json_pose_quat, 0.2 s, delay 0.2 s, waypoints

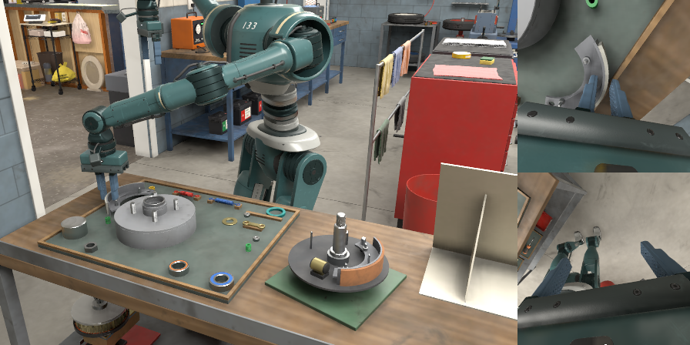R 302 -286 1188, 0 0 -100, 0 -100 0, 110. L 572 83 900, -1 0 -100, 78 -63 -1, 21. Base. Camera 810 1270 1444, -47 -79 -39, -86 51 0
{"right": {"position": [0.302, -0.286, 1.188], "rotation": [0.000, -1.000, 0.000, 0.000], "gripper": 0.110}, "left": {"position": [0.572, 0.083, 0.900], "rotation": [0.003, -0.901, -0.433, 0.002], "gripper": 0.021}, "base": [0.000, 0.000, 0.000]}

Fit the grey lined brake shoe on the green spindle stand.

{"left": {"position": [0.572, 0.083, 0.901], "rotation": [0.001, -0.900, -0.436, -0.003], "gripper": 0.002}}
